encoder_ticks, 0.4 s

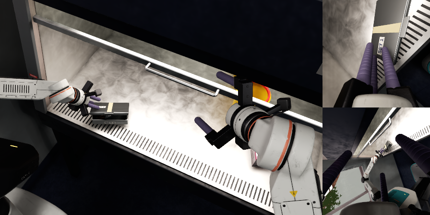R joints 154 79 82 112 94 94 9, 476 -286 640, 62 53 -58, 33 -85 -42, 116. L joints 94 62 67 111 47 49 5, 667 242 88, 54 -21 -82, -65 -72 -25, 26. Torso joints 768. Camera 2 -320 1219, 55 21 -81, 43 -90 6
3796,2949,2975,3326,3121,3115,2146,116,3119,2754,2812,3315,2584,2607,2101,26,768

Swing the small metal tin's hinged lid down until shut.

3796,2949,2975,3326,3121,3115,2146,116,3083,2744,2801,3314,2531,2581,2155,26,768
